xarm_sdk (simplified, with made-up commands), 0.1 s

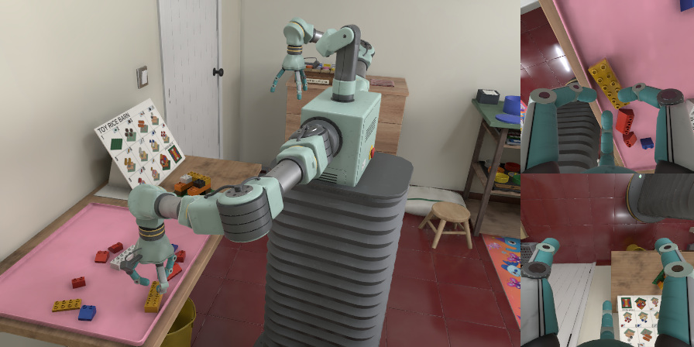R 327 -427 332, 0 0 -100, 35 94 0, 142, tips 0 -82 147, 71 41 147, -71 41 147. L 321 530 53, 0 0 -100, 91 42 0, 34, tips 0 25 132, 22 -12 132, -21 -13 132. Base. Camera -251 1230 777, 36 -83 -42, -91 -41 3
right.set_servo_cartesian([327.0, -426.9, 331.6, -179.7, 0.1, 159.4])
right.set_gripper_position(850)
right.move_thumb(0.0, -81.8, 146.7)
right.move_index(70.7, 40.8, 146.7)
right.move_middle(-70.7, 40.8, 146.7)
left.set_servo_cartesian([321.1, 529.8, 53.2, 179.9, -0.1, 114.5])
left.set_gripper_position(203)
left.move_thumb(0.0, 25.1, 132.4)
left.move_index(21.9, -12.1, 132.2)
left.move_middle(-21.3, -12.5, 132.5)
base.move(0.0, 0.0, 0.0)

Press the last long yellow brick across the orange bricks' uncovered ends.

right.set_servo_cartesian([327.3, -426.7, 331.6, -179.8, 0.0, 159.5])
left.set_servo_cartesian([321.4, 529.9, 51.5, 179.9, -0.1, 114.6])
left.set_gripper_position(201)
left.move_thumb(0.0, 25.0, 132.4)
left.move_index(21.1, -11.7, 132.2)
left.move_middle(-20.7, -11.8, 132.1)
base.move(-0.1, 0.1, 0.0)
